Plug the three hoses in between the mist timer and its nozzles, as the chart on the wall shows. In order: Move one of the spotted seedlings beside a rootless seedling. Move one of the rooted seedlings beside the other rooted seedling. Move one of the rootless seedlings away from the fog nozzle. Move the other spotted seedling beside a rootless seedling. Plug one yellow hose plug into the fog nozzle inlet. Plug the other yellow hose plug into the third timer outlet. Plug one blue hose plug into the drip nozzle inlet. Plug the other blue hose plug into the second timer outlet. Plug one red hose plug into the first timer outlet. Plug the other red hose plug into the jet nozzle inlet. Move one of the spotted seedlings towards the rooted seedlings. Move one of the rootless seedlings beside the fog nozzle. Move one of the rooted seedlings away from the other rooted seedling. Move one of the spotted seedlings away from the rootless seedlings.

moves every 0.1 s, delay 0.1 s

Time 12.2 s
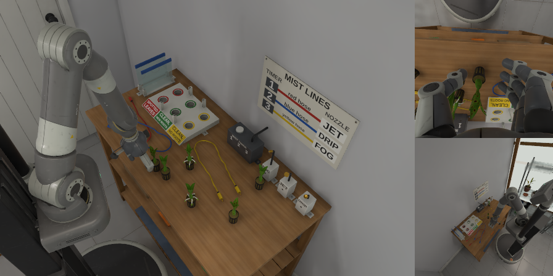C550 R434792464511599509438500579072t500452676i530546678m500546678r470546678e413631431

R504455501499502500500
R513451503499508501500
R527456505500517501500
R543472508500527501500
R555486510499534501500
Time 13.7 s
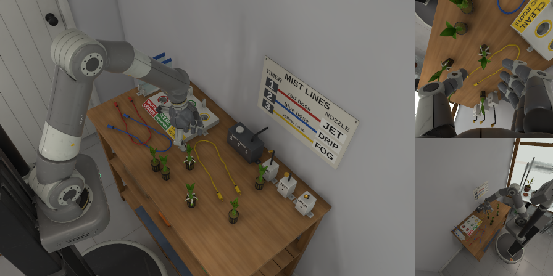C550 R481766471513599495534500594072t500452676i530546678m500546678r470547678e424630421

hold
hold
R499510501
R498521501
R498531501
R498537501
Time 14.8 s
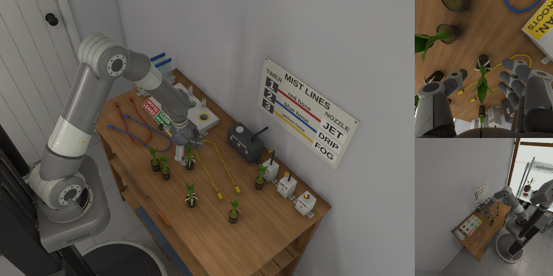C550 R480796472513599495534500594072t500452676i530546678m500546678r470547678e436645437

R500522500
R499511500
hold
hold
hold
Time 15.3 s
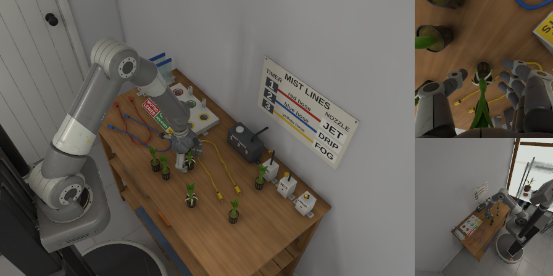C550 R480804472513599495534500594072t500452676i530546678m500546678r470547678e438648441

R501500500t500504500i500496500m500496500r500496500
Rt500512500i500488500m500488500r500488500
Rt500512500i500488500m500488500r500488500
Rt500512500i500488500m500488500r500488500
Rt500512500i500488500m500488500r500488500
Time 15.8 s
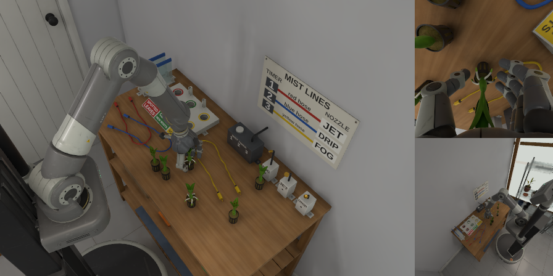C550 R480804471513599496534500594052t500461676i530536678m500536678r470536678e438648440

Rt500512500i500488500m500488500r500488500
Rt500503500i500499500m500499500r500498500
Rt500505498i500498499m500498499r500498499
Rt500507498i500498499m500496499r500498499
Rt500507498m500495499
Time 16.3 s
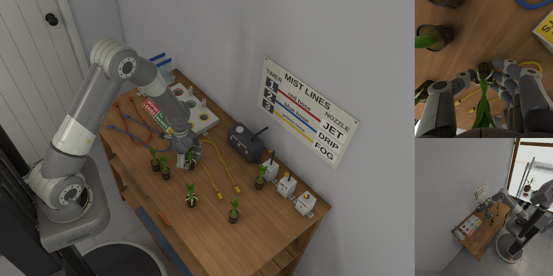C550 R480804471513599496534500594036t500470676i530527678m500529678r470527678e438648440

Rt500506498m500494498r500497499
Ri500498499m500492498r500497499
Ri500498500
Rt500505499r500499500
hold
hold
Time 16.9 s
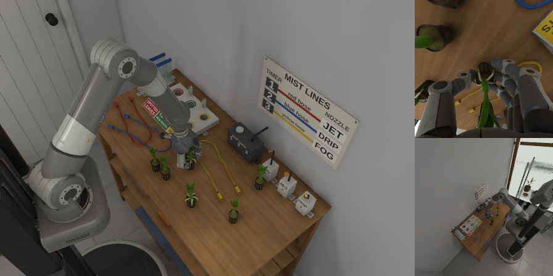C550 R480804472513599496534500594033t500473675i530523677m500529678r470522677e438648440

hold
hold
R500488500
R499474499500501500500
R498461496500505500500
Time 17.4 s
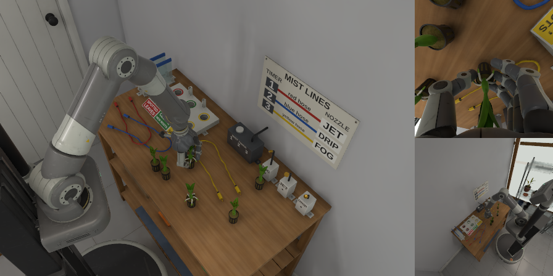C550 R480800472513599496534500594033t500473675i530522677m500529678r470522677e437647439

R498453494500509500500
R497447490499515500500
R494447484499522500500
R491456480499528501500
R490466477499531501500
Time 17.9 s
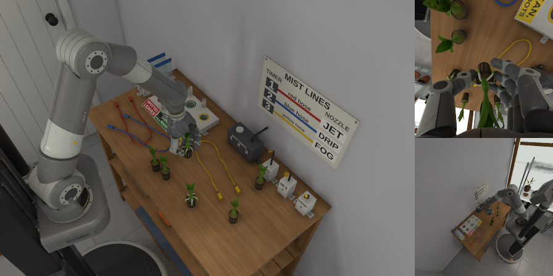C550 R477771464512599492564499577033t500473675i530522677m500529678r470522677e422630423

R489477474499531500500
R487486472499531500500
R485495471499531501500
R485503471499531501500
R484511472499531501500
